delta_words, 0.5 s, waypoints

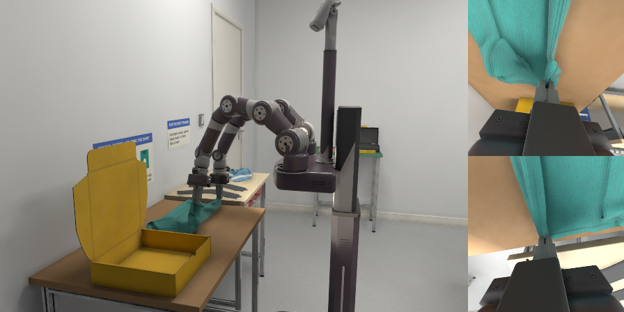R -78 523 1837, 0 100 1, -96 0 29, 2. L -169 465 1533, -13 94 -31, 93 1 -36, 5. Base. Camera 580, 0 16 99, 100 0 0

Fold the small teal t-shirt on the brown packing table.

R left 14 down 3 away 3 close 2 L left 46 down 10 away 12 tipaway 3 cw 18 tipright 2 open 2 B500500500
